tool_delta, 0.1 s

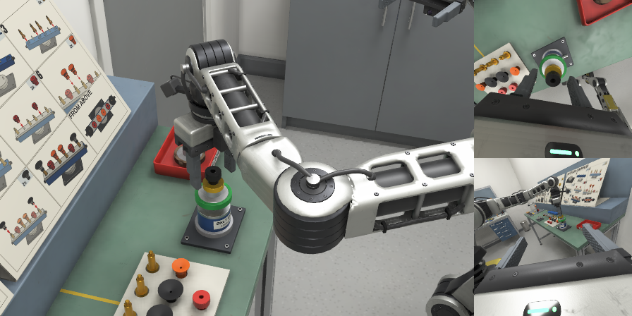R 340 546 1091, -70 7 -71, -70 6 71, 110. L -33 675 762, 0 100 0, 79 0 62, 60. Base. Camera 807, 1 65 76, 100 -1 0

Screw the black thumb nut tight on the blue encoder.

R500500500 L499500475500500494500 B500500500
